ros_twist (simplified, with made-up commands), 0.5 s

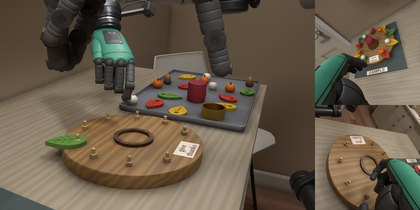R 524 -119 69, 0 0 -100, -44 90 0, 30, tips 16 16 107, 16 78 108, 6 43 74, -10 41 65, -21 38 58. L 440 269 232, 0 0 -100, -100 0 0, 96, tips 15 12 123, 21 -106 124, 4 -106 125, -13 -107 122, -28 -104 102. Base. Camera 416 530 282, 4 -95 -32, -100 -7 6

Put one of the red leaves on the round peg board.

right_twist: {linear: {x: -0.090, y: -0.215, z: 0.018}, angular: {x: 0.00, y: -0.01, z: 0.14}}
right_gripper: {position: 0.030}
right_thumb: {thumb_x: 0.000, thumb_y: 0.000, thumb_z: 0.000}
right_index: {index_x: 0.000, index_y: 0.000, index_z: 0.000}
right_middle: {middle_x: 0.000, middle_y: 0.000, middle_z: 0.000}
right_ring: {ring_x: 0.000, ring_y: -0.002, ring_z: 0.002}
right_little: {little_x: 0.000, little_y: 0.000, little_z: 0.000}
left_twist: {linear: {x: 0.000, y: 0.000, z: 0.000}, angular: {x: 0.00, y: 0.00, z: 0.00}}
left_gripper: {position: 0.096}
left_thumb: {thumb_x: 0.000, thumb_y: 0.000, thumb_z: 0.000}
left_index: {index_x: 0.000, index_y: 0.000, index_z: 0.000}
left_middle: {middle_x: 0.000, middle_y: 0.000, middle_z: 0.000}
left_ring: {ring_x: 0.000, ring_y: 0.000, ring_z: 0.000}
left_little: {little_x: 0.000, little_y: 0.000, little_z: 0.000}
cmd_vel: {linear: {x: 0.000, y: 0.000}, angular: {z: 0.000}}
